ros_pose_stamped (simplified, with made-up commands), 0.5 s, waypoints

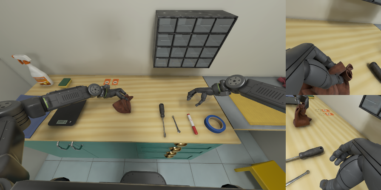R 492 -272 1041, -28 34 -90, 77 64 0, 40, tips 13 13 104, 18 66 106, 3 65 105, -11 66 102, -23 68 92. L 541 116 1000, -26 -78 -56, -96 15 23, 2, tips 14 -29 106, 18 -44 106, 6 -43 106, -11 -39 102, -24 -40 92. Base. Head 2 49. Camera 133 2 1499, 66 2 -75, 3 -100 0
right_pose: {position: {x: 0.4924, y: -0.2719, z: 1.0411}, orientation: {x: -0.412, y: -0.883, z: -0.095, w: 0.204}}
right_gripper: {position: 0.0402}
right_thumb: {thumb_x: 0.0129, thumb_y: 0.0129, thumb_z: 0.1045}
right_index: {index_x: 0.0176, index_y: 0.0658, index_z: 0.1055}
right_middle: {middle_x: 0.0032, middle_y: 0.0655, middle_z: 0.1052}
right_ring: {ring_x: -0.0105, ring_y: 0.0659, ring_z: 0.1024}
right_little: {little_x: -0.0233, little_y: 0.0680, little_z: 0.0920}
left_pose: {position: {x: 0.5408, y: 0.1164, z: 0.9997}, orientation: {x: 0.613, y: -0.637, z: 0.217, w: 0.414}}
left_gripper: {position: 0.0016}
left_thumb: {thumb_x: 0.0138, thumb_y: -0.0294, thumb_z: 0.1055}
left_index: {index_x: 0.0181, index_y: -0.0441, index_z: 0.1061}
left_middle: {middle_x: 0.0064, middle_y: -0.0432, middle_z: 0.1062}
left_ring: {ring_x: -0.0109, ring_y: -0.0390, ring_z: 0.1021}
left_little: {little_x: -0.0235, little_y: -0.0402, little_z: 0.0919}
base: {forward: 0.0000, left: 0.0000, turn_left: 0.000}
head: {pan: 0.031, tilt: 0.849}

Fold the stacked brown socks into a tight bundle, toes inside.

right_pose: {position: {x: 0.4923, y: -0.2713, z: 1.0412}, orientation: {x: -0.412, y: -0.883, z: -0.095, w: 0.204}}
right_thumb: {thumb_x: 0.0128, thumb_y: 0.0127, thumb_z: 0.1043}
right_index: {index_x: 0.0177, index_y: 0.0661, index_z: 0.1052}
right_middle: {middle_x: 0.0031, middle_y: 0.0662, middle_z: 0.1050}
right_ring: {ring_x: -0.0107, ring_y: 0.0659, ring_z: 0.1025}
right_little: {little_x: -0.0231, little_y: 0.0673, little_z: 0.0919}
left_pose: {position: {x: 0.5307, y: 0.1911, z: 0.9668}, orientation: {x: 0.514, y: -0.603, z: 0.343, w: 0.505}}
left_gripper: {position: 0.0000}
left_thumb: {thumb_x: 0.0176, thumb_y: -0.0684, thumb_z: 0.0834}
left_index: {index_x: 0.0153, index_y: -0.0227, index_z: 0.0952}
left_middle: {middle_x: 0.0045, middle_y: -0.0318, middle_z: 0.0999}
left_ring: {ring_x: -0.0108, ring_y: -0.0383, ring_z: 0.1018}
